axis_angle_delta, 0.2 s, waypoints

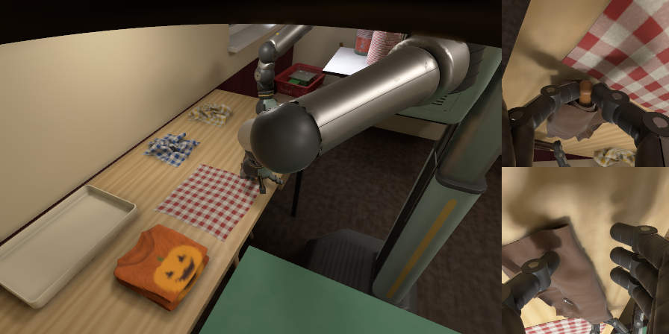R 504 -54 823, -23 25 -94, -97 -11 21, 45, tips 0 -32 145, 23 30 147, 0 30 147, -23 31 147. L 453 186 804, 20 -42 -89, 87 50 -4, 6, tips 0 13 144, 23 -84 143, 0 -11 145, -23 -87 141. Base. Camera 173 842 1446, 32 -70 -64, -91 -42 1

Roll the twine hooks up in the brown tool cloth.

right position: -0.3 0.6 -0.1; rotation: 0.89 -0.25 0.39 0.1; gripper: 4.5; thumb: 0.0 -0.1 0.0; index: 0.0 0.0 0.0; middle: 0.0 0.0 0.0; ring: 0.0 -0.1 0.0
left position: 0.0 0.0 0.0; gripper: 0.0; thumb: 0.0 -1.6 -0.7; index: 0.0 -0.5 -0.4; middle: 0.0 2.4 -1.2; ring: 0.0 -0.3 -0.1
